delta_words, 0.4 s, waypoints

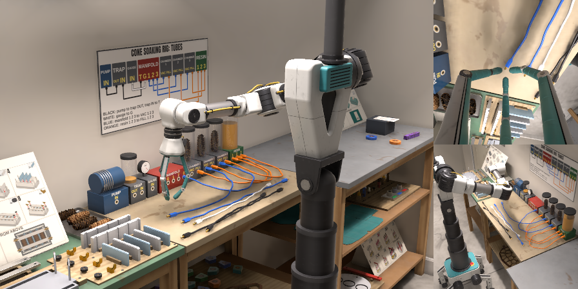R -159 706 1920, -6 100 -5, 59 0 -81, 19, tips 0 -16 199, 14 8 199, -14 8 200. Base. Camera 1634, 0 26 96, 100 0 0

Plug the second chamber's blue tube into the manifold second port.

R right 27 down 52 away 7 ccw 1t500500500i500500500m500500499 B500500500
